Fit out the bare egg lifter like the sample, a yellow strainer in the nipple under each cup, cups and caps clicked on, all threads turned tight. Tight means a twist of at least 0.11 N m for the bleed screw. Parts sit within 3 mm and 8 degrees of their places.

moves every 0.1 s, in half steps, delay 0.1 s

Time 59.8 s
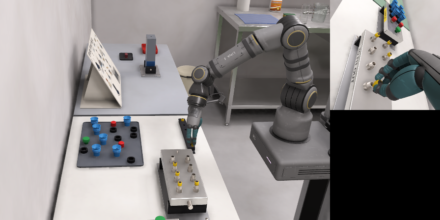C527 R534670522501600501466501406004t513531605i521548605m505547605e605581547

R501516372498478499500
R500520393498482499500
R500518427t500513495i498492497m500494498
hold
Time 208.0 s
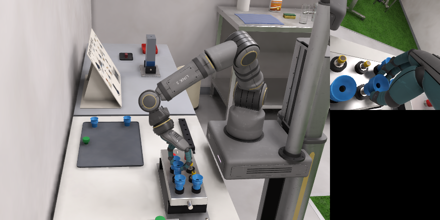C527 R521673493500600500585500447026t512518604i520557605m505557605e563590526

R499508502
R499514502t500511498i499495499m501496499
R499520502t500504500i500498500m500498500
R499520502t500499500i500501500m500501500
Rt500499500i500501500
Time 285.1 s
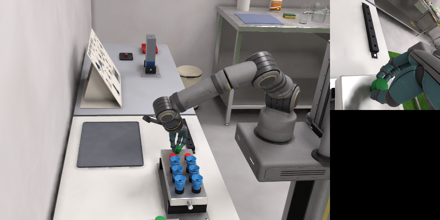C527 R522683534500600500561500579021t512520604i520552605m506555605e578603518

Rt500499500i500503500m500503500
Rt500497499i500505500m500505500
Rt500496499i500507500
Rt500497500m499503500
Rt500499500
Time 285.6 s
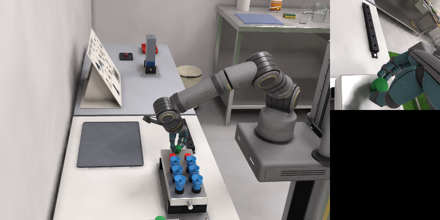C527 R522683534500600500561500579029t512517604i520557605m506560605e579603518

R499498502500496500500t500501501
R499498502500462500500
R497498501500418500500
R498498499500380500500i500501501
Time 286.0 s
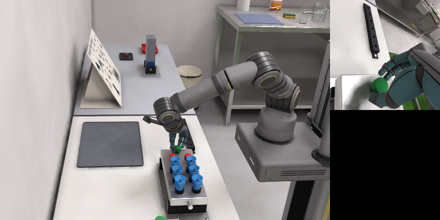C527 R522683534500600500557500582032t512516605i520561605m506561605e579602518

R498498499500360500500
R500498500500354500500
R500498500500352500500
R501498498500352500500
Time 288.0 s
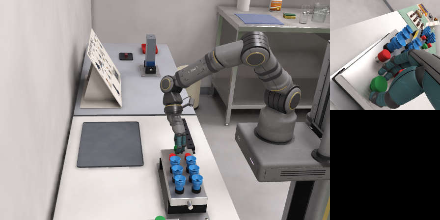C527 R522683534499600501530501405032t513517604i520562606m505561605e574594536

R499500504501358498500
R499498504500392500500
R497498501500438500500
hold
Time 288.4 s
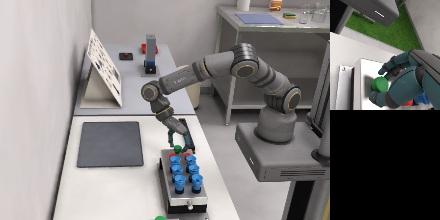C527 R522683534500600500589500454032t513517604i520562606m505561605e567602533

R499500502500494500500i500497500m500498500
Rt500504501i500493500m500495500
hold
Rt500504500i500493499m500495500
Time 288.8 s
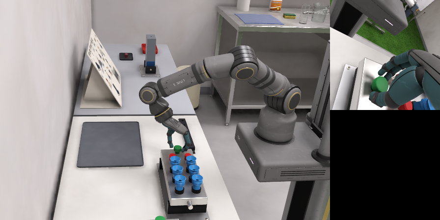C527 R522683534500600500593500464029t513518604i520559606m505560605e567603532

Rt500505500i500493500m500500499
Rt500505500i500498500m500501500
Rt500504499i499497499m500497499
Rt501516495i498491496m499490497
R500500500500502500500t502523491i497487495m499486495
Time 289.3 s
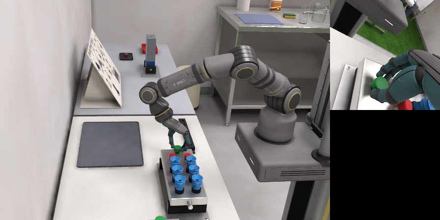C527 R522683534500600500593500464021t513522605i521555606m506558605e567603532

R500500500500538500500
R500498500500582500500t502523491i498487496m500487495
R501498498500622500500t502526489i498485494m500486494
R499498497500640500500t503529487i498484494m500484493e537452516
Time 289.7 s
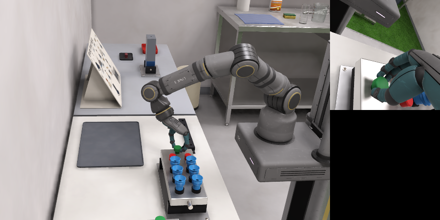C527 R522683534500600500582500442018t513524604i520553605m505557605e567602533

R499500497500646500500
R496498499500648500500
R496498499498648499500
R496498499498648499500
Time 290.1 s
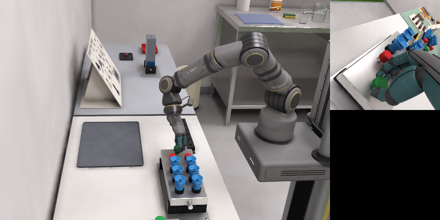C527 R523683534500600501513501401018t514524604i522553605m506556605e574593536

R496498501500646500500e594440521
R496498501500646500500
R493500502500648500500
R493500502499648502500t500531486
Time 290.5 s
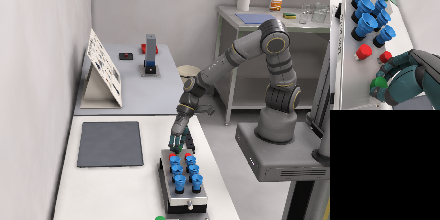C527 R522683533500600500436500423018t515523604i521552605m506555605e589583539

R494500505500648500500
R496500505500648500500m498487494
R496500507501648498500e529510448
R496498507502646501500
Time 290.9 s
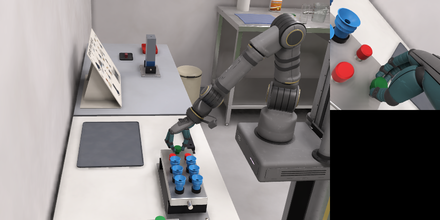C527 R522683533500600499400500497018t515522604i521552605m505554605e600579542

R496498507502646501500
R498498508502648501500
R499500508500648500500
R500500506501648498500
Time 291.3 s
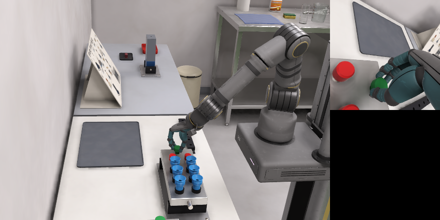C527 R521683533500600500430500572018t514522604i521551605m505554605e600583531

R500500506501646498500
R502500507501646498500
R504500508501648498500i497489495
R506500506501644498500
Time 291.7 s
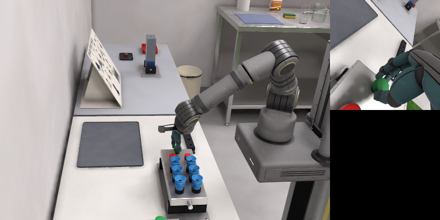C527 R521683534499600499506501600017t506523604i521549604m505556605e590593520

R507500504501610498500t513532486i497491496m499484493
R508498502501566498500
Rt521530487m499483492
Rt524530487i498495498m498482492
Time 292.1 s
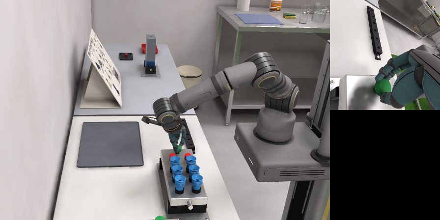C527 R520684535499600500559500581013t497526601i520545603m506557605e579603518

hold
Rt526531486
R509498499t517520495i498497499m500489496
Rt502503500i499499500m501498500
Rt499499500i500501500m501501500
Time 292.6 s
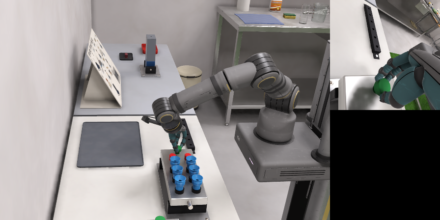C527 R521683534499600501560500580013t498525602i521545603m504557605e578603518

Rt500499500m501501500
Rt501499500i500503500m501502500
Rt501498500i500503500m501503500
Rt505492501i500511501m500507500
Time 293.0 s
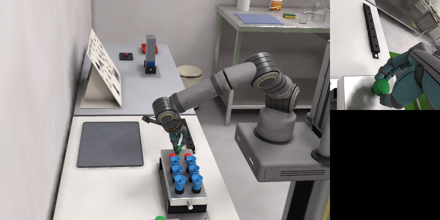C527 R521683535499600500561500579017t497523602i522547603m506558605e578603518

Rt511490502i500515501m499507500
Rt512493502i498516501m499504500
Rt510498502i498509501m499500500
Ri498502500
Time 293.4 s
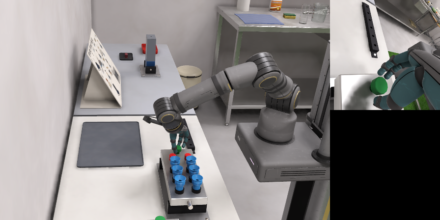C527 R522683534500600500561500579036t506514604i522562605m506565605e579603518

Rt503501500
R499498502t502501500i500498500
R499492502
R499480502500498500500t501500500
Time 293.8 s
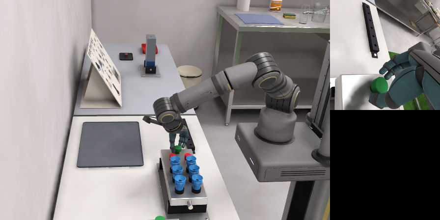C527 R522683534500600500561500579036t512515604i520564605m505564605e579603518

R499458502500492500500
R501432503500484500500t501495500i500505500m500504500
R505406504500470500500t500489500i500510500m500510500
R507388504500460500500t500488500i500511500m500511500
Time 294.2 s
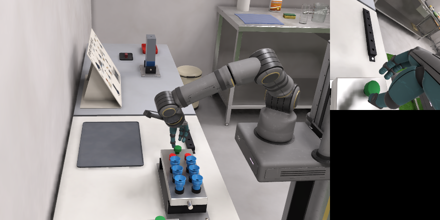C527 R522676534500600500557500582040t513513604i520566605m505566605e581600519

R511380504501454498500
R510382503501454498500
R510396503501462498500
R507418504500472500500
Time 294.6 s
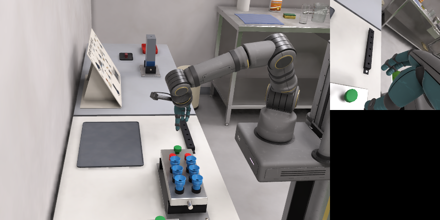C527 R524657534500600500534500594059t512503604i520575605m505575605e590590525

R505450504500484500500
hold
hold
hold
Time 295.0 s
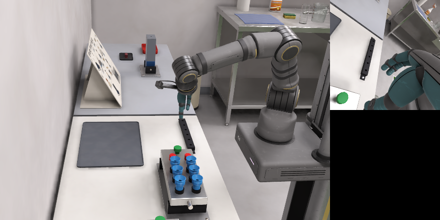C527 R525649535500600500525500597060t512503604i520575605m505575605e594585530

hold
hold
hold
hold
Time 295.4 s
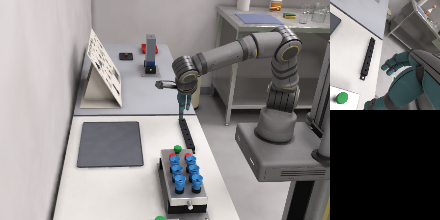C527 R525649535500600500525500597060t512503604i520575605m505575605e594585529

hold
hold
hold
hold
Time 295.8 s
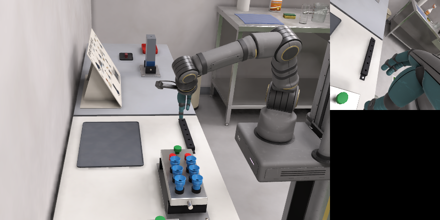C527 R525649535500600500525500597060t512503604i520575605m505575605e594585529

done
